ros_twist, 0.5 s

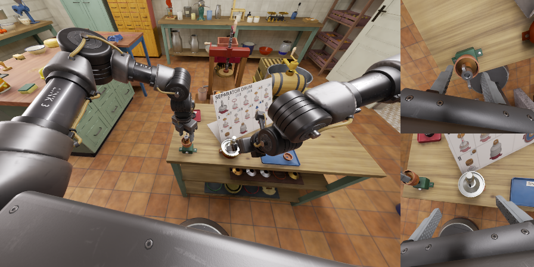R 452 -98 203, 46 20 -87, 41 -91 0, 110. L 513 157 126, 0 0 -100, -43 -90 0, 56. Base. Camera 125 14 647, 62 12 -77, 18 -98 0

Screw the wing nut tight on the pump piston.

right_twist: {linear: {x: 0.000, y: 0.000, z: 0.000}, angular: {x: 0.00, y: 0.00, z: 0.00}}
right_gripper: {position: 0.110}
left_twist: {linear: {x: -0.019, y: 0.036, z: 0.024}, angular: {x: 0.00, y: 0.00, z: 0.16}}
left_gripper: {position: 0.056}
cmd_vel: {linear: {x: 0.000, y: 0.000}, angular: {z: 0.000}}
